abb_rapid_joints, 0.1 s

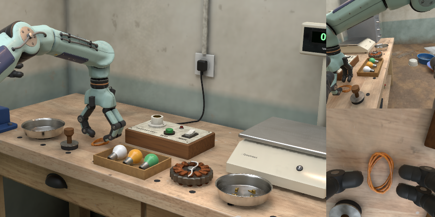R joints -30 76 -49 48 5 84 61, 761 -61 21, 0 0 -100, 10 -99 0, 48, tips 0 -36 159, 15 34 160, -15 35 160. L joints 24 26 1 121 41 91 -88, 515 139 248, 19 -98 -7, -98 -19 -3, 152, tips 0 92 177, 15 -91 178, -15 -91 178. Torso joints 531. Camera -505 -1261 624, 77 57 -28, 60 -80 1
T_ROB_R: MoveAbsJ [-30.2,76.1,-48.7,48.2,4.8,83.8,60.9], vmax, fine, tool0;
T_ROB_R: g_MoveTo 48.4;
T_ROB_R: Set_thumb [0.0,-36.4,159.3];
T_ROB_R: Set_index [15.2,34.4,159.7];
T_ROB_R: Set_middle [-15.2,34.5,159.7];
T_ROB_L: MoveAbsJ [23.7,25.5,0.7,120.8,40.8,90.6,-88.3], vmax, fine, tool0;
T_ROB_L: g_MoveTo 152.3;
T_ROB_L: Set_thumb [0.0,92.1,176.6];
T_ROB_L: Set_index [15.2,-90.6,178.0];
T_ROB_L: Set_middle [-15.2,-90.6,178.0];
Set_torso [530.7];

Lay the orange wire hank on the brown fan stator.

T_ROB_R: MoveAbsJ [-29.8,77.4,-49.0,47.6,6.0,83.1,64.1], vmax, fine, tool0;
T_ROB_R: g_MoveTo 48.8;
T_ROB_R: Set_thumb [0.0,-36.6,159.2];
T_ROB_R: Set_index [15.2,34.4,160.3];
T_ROB_R: Set_middle [-15.2,34.6,160.3];
T_ROB_L: MoveAbsJ [23.7,25.5,0.7,120.9,40.8,90.6,-88.4], vmax, fine, tool0;
